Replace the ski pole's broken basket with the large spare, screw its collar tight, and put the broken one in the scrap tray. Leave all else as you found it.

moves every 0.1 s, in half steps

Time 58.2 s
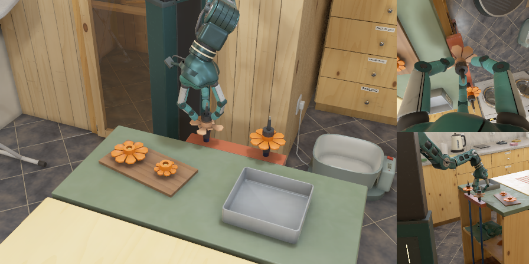C534 R506650497512599505590487541040t500472653i524514653m475514653e516586566

R501500498499592517500
R502500499500580515500
R502500499502566512500
R502498499502538508500
hold
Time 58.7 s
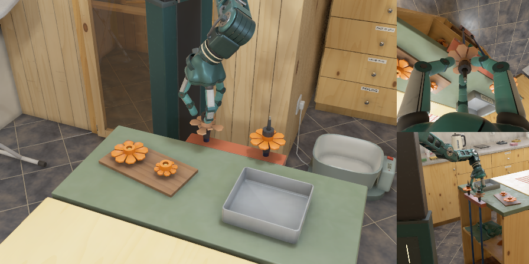C534 R506650496500600500596499471039t500472653i524514653m476514653e520573554

R501500502500502500500
hold
hold
Rt500504500i496498500m504498500
Rt500505500i495497500m505497500
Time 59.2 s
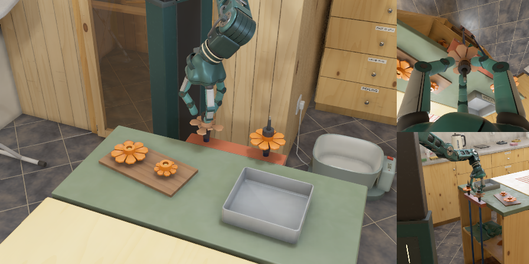C534 R506650497500600500595500469037t500473653i523513653m477514653e520573554

Rt500505500m505497500
Rt500505500i495497500m500500499
Rt500505500i495497500m500500499
Rt500505500i495497500
Rt500505500i499499500
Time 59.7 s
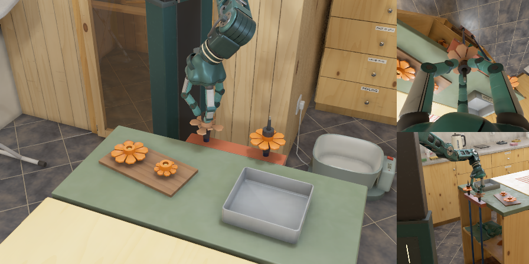C534 R506650497500600500595500469026t500482653i517510653m478513653e520573554

Rt500505500i500500499
Rt500505500
Rt500505500
Rt500506497i491495496m508495497
Rt500513492i480488489m519489490
Rt500521487i471484481m529484483
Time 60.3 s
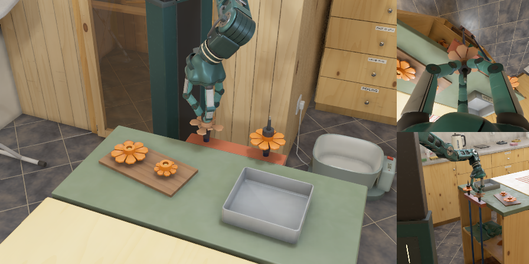C534 R506650497500600500595500469020t500488652i515509652m479512652e520573554

Rt500521486i472484480m529483481
R501498498500488500500t500520488
R501498498500456500500
R501496498500426500500m529484482
R502496499500404500500
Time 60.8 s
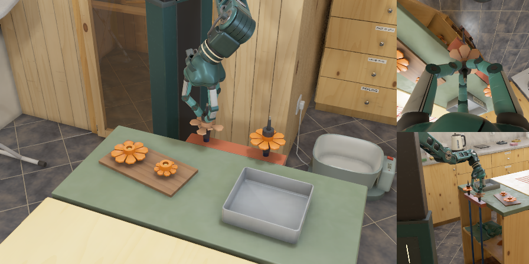C534 R505650496500600500599500488018t500489651i515508652m479512652e520580560

R504496501500390500500
R506494505498384501500
R504494507498382501500
R505492509500382500500i473486481m529484482
R504492511500384500500
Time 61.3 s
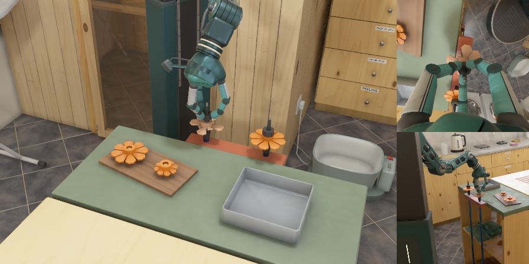C534 R505649495500600500558500582018t500488652i514508651m479512652e516593576

R504496511500416500500i473486481m529484482
R502498512499460498500i473486481m529484482
Ri473486482m529484482
R500502515i473486482m529484482
Ri473486482m529484482
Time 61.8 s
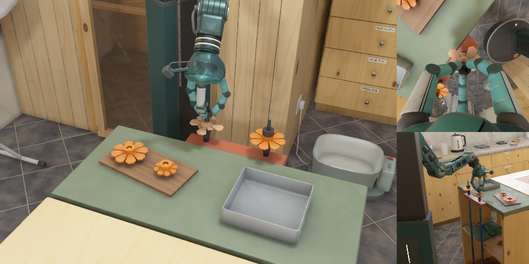C534 R506648495500600498524502597018t500489651i514508652m479512652e514595579

R500486515i473486482m530484482
R500460515i473486482m530484482
R506432513502504499500i473486482m529484482
R512412513498506499500i473487481m530484481
R533422511486504496500i472487481m530484481
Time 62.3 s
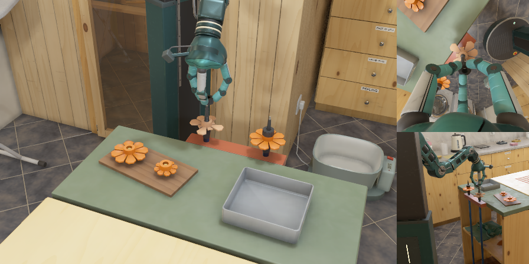C534 R507636496501600498526502596018t500489651i514508652m479512652e514595578

R555452502473498494500i472487481m530484481
R570484497466494492500i472487481m530484481
R574496496464492492500i472487481m530484481
R572500497462492493500i472487481m530484481
R570500497462490493500i472487481m530484481
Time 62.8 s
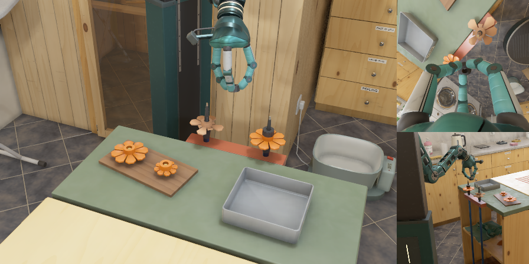C534 R523630495507595469523528593018t500489651i514508652m479512652e519601591

R571502499462492493500i472487481m530484481
R570502497462492493500t500519488i472487481m530484481
R570502497461492495500i472487481m530484481
R570502495461492495500i472487481m530484481
R562502498467494495500t499518489i471488481m530484481
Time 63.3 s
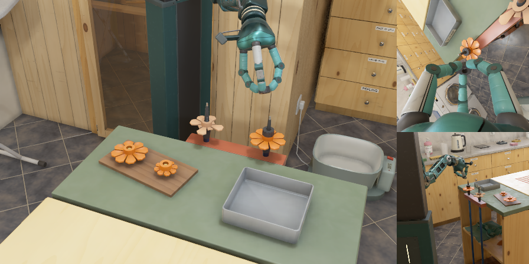C534 R541629493514579440519557580018t500489651i514508652m479512652e521605605

R547502498474494497500i471488481m530484481
R529500499485496498500i471488481m530484481
Rt499518489i471488481m530484481
R502500499498500499500t499518489i471488481m531484481
Rt499518489i471488481m531484481
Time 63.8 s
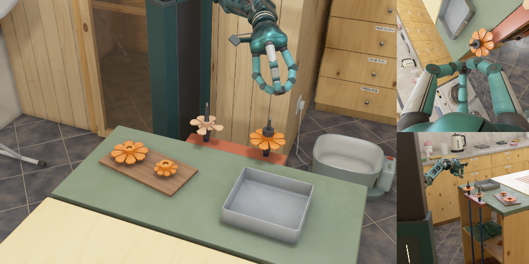C534 R548629492517571431517566573018t500489651i514508652m479512652e521606608

Rt499518489i471488481m530484481
Rt499518489i471488481m530485481 B500500500
Rt499518489i471489481m531485481 B504500499
Rt499518489i471489481m531484480 B515500498
Rt499518489i471489481m531484480 B530500494
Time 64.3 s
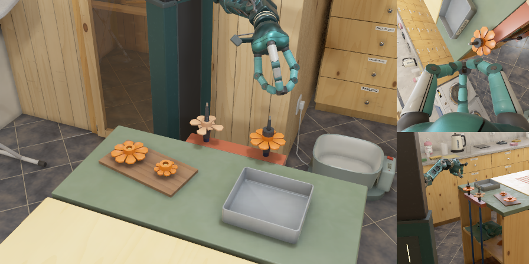C534 R550629492518570431517567573018t500489651i514508652m479512652e523606606

Ri471489481m531485481 B543499486
Rt499518490i471489481m531485481 B553498481
Rt499518490i471489481m531485481 B560498482
Rt499517490i471489481m531485481 B565498484
Rt499518489i471489481m531484480 B564497485
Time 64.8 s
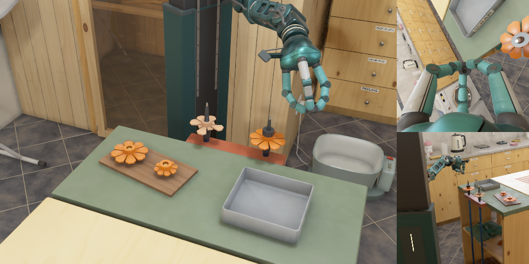C534 R565630469516571431519567572018t500489651i514508652m479512652e540606585

Rt499518489i471489481m531484480 B560497486
Rt499518489i471489481m531485480 B552497489
Rt499517490i471489481m531485481 B541498494
Rt499517490i471489481m531485481 B528498496
Rt499517490i471489481m531485481 B514498500
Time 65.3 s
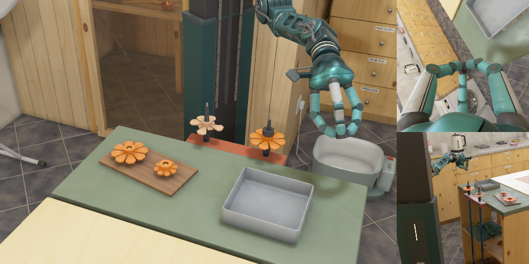C534 R575630447513571431521566572018t500489651i514508652m479512652e554606565

Rt499517490i470489481m531485480
Rt499517490i470489481m531485480
Rt499517490i470490481m531485481
Rt499517490i470490481m531485481
Rt499517490i470490481m531485481
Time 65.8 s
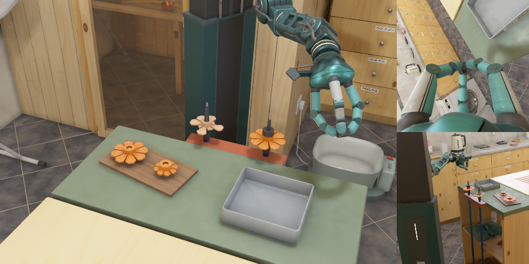C534 R575629448514570430521567571018t500489651i514508652m479512652e554606564

Rt499517490i470490481m531485481
Rt499517490i470490481m531485480
Rt499517490i470490481m531485480
Rt499517490i470490481m531485480
Rt499517490i470490481m531485480
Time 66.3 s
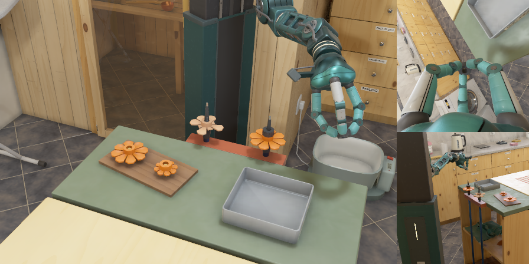C534 R575629448514570430521567572018t500489651i514508652m479512652e554606564

R501506498504500501500t499516490i470490481m531485480 B500500500
R501516496513500502500t499516490i470490481m531485480
R499526496522500504500t499516491i470490481m531485481
R498538499531500507500t499516491i470490481m531485481
R499544496536500508500t499516491i470490481m531485480
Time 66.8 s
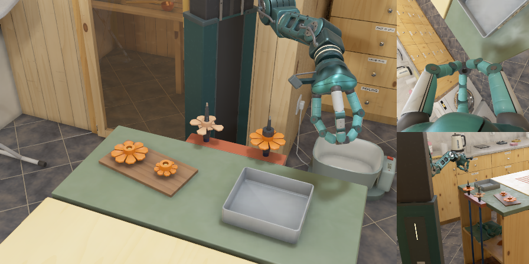C534 R575635448512580441519556580018t500489651i514508652m479512652e555604559

R499546496540500507500t499516491i470490481m531485480
R499548496540500507500t499516491i470490481m531485480
R498550494540500509500t499516491i470490481m531485480
R500554494540500509500t499516491i470490481m531485480
R500556494538502507500t499516491i470490481m531485480
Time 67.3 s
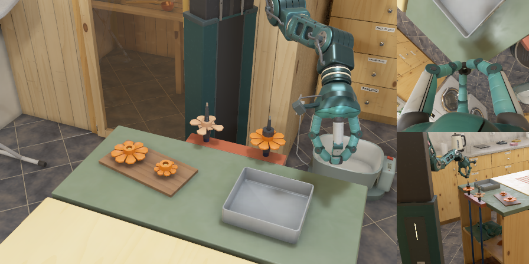C534 R575647447506595469517530594018t500489651i514508652m479512652e559599544

R499560496538502507500t499516491i470491481m531485480
R501560496536500508500t499516491i470491481m531485480
R501554498529500506500t499516491i470491481m531485480
R500544500516500504500t499516491i470491481m531485480
R499534502507500502500t499516491i470491481m531485480
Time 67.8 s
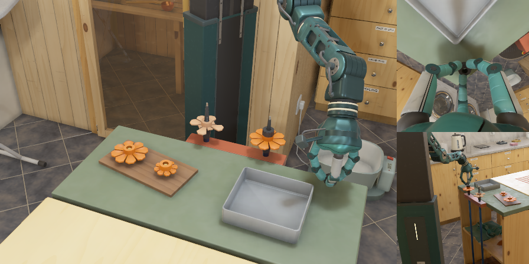C534 R575662447500600499517501599018t500489651i514508652m479512652e563588527

R501522502t499516491i470491481m531485480
R500514500t499516491i470491481m531485480
Rt499515492i470491481m531485480
R500504500t499515492i470491481m531485480
Rt499515492i470491481m531485480
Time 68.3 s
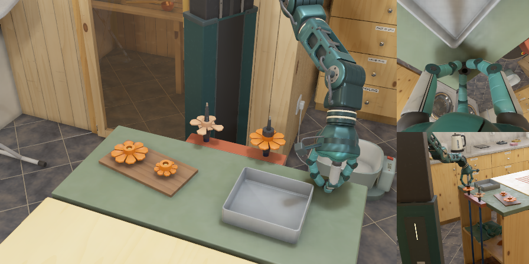C534 R575666447500600500516500599018t500489651i514508652m479512652e563586525

Rt499516491i470491481m531485480
Rt499516491i470491481m531485480
R500500500t499516491i470491481m531485480
Rt499515492i470491481m531485480
Rt499515492i470491481m531485480
Rt499509495i482493490m520491490
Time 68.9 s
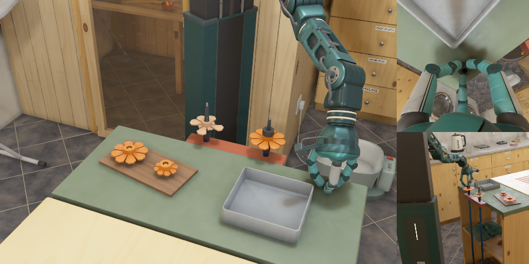C534 R575667447500600500516500599018t500489651i514508652m479512652e563586525

R500498500t500502499i496499499m504498499
Rt500499500i501500500m499500500
R500496500t500499500m499501500
R500486500t500498500i501501500m499501500
R500462500t500498499i501501499m499501499
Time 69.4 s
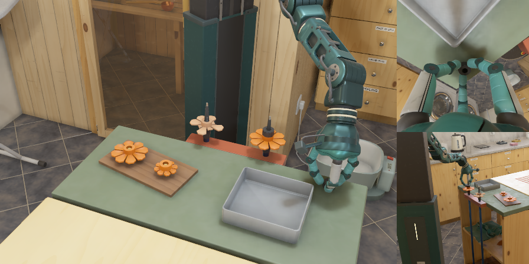C534 R575664447500600500516500599024t500486652i517510653m476514652e563587526

R501438502t500489500i507504500m494503500
R501416502t500485501i510506500m490506500
R495404506498502501500t500487501m493504500
R485402511492504500500i505503500m497502500
R471416521482508501500t500497500m501499500
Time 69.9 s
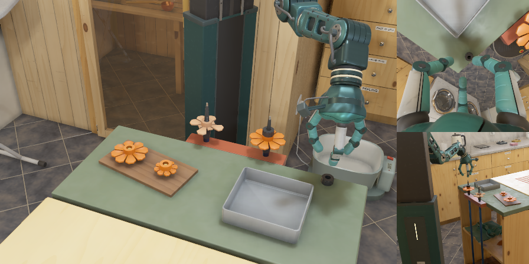C534 R573642449500600495518505598048t500470652i526515652m468518652e562591532

R456440534473512502500m503498500
R448462541469514501500m504498500
R444478544466516500500m504498500
R442486543464516498500
R442492543464516498500
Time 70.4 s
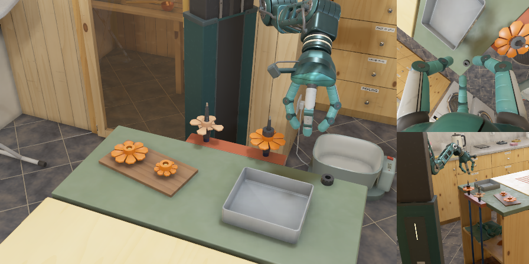C534 R561634457498595469529530591045t500469652i527515652m473516652e555603553

R440492543464516498500
R432492550465518496500
R423492557470518492500
R414494562483520491500
R412496562495522489500
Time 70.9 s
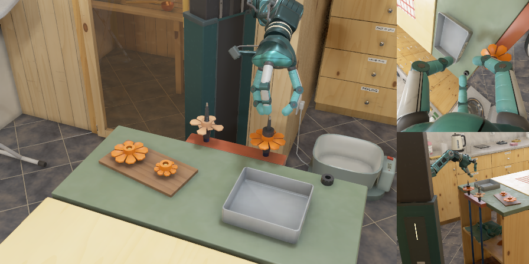C534 R543631470496584446544550574045t500469652i527515652m473515652e550607578

R412500560509522487500
R416504555519520488500
R426506546528518489500
R437506540533516492500
R444506536535516491500
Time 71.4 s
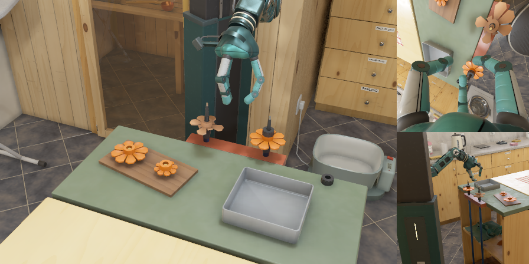C534 R521632485497593464563530572045t500469652i527515652m473515652e550607579

R446506535538516493500
R445506533538516493500
R445512533536514495500
R449530532534514496500
R458542527529512498500
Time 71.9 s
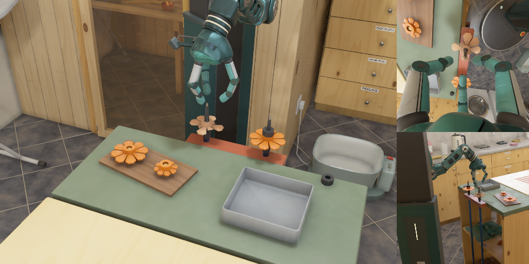C534 R509636494500600492572505569045t500469652i527515652m473515652e545606567

R474548516516508499500
R490542507
R499530502
R500516500501500502500
R500508500
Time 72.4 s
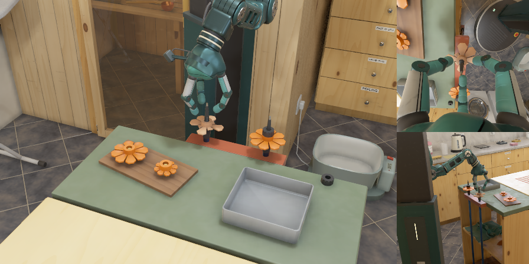C534 R505645497500600500575500567045t500469652i527515652m473515652e544606566

hold
R502502499
hold
hold
hold
R505516494
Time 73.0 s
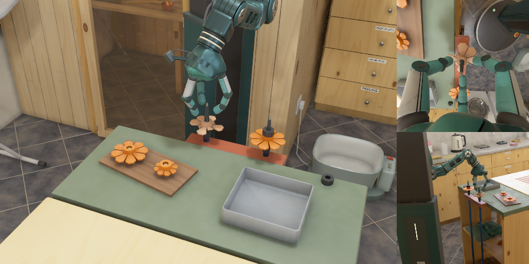C534 R506646497500600500575500567045t500469652i527515652m473515652e544606566

R508534491
R508540493
R503534497
R500524500
R500516500
